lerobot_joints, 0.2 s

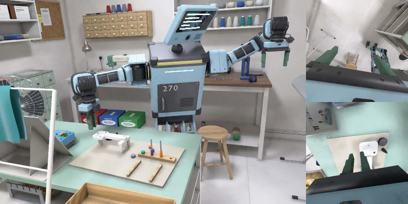R joints 96 71 -64 93 86 -102 131, 472 -482 1020, 0 0 -100, -94 35 0, 20. L joints 39 113 9 107 120 -108 20, 315 485 1226, 0 0 -100, 0 -100 0, 110. Torso joints 451. Base. Camera 1521 -241 1460, -95 5 -31, 7 100 -5
{"right_j1.pos": 96.0, "right_j2.pos": 71.4, "right_j3.pos": -63.9, "right_j4.pos": 93.4, "right_j5.pos": 85.6, "right_j6.pos": -101.9, "right_j7.pos": 131.1, "right_grip.pos": 18, "left_j1.pos": 39.3, "left_j2.pos": 112.6, "left_j3.pos": 8.7, "left_j4.pos": 106.8, "left_j5.pos": 120.0, "left_j6.pos": -108.3, "left_j7.pos": 20.0, "left_grip.pos": 100, "t1.pos": 451.3, "forward.pos": 0.0, "left.pos": 0.0, "turn_left.pos": 0.0}

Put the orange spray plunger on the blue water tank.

{"right_j1.pos": 98.7, "right_j2.pos": 63.8, "right_j3.pos": -66.3, "right_j4.pos": 94.2, "right_j5.pos": 85.0, "right_j6.pos": -102.7, "right_j7.pos": 138.0, "right_grip.pos": 18, "left_j1.pos": 39.5, "left_j2.pos": 112.5, "left_j3.pos": 8.7, "left_j4.pos": 106.8, "left_j5.pos": 120.0, "left_j6.pos": -108.4, "left_j7.pos": 19.9, "left_grip.pos": 100, "t1.pos": 450.9, "forward.pos": 0.0, "left.pos": 0.0, "turn_left.pos": 0.0}
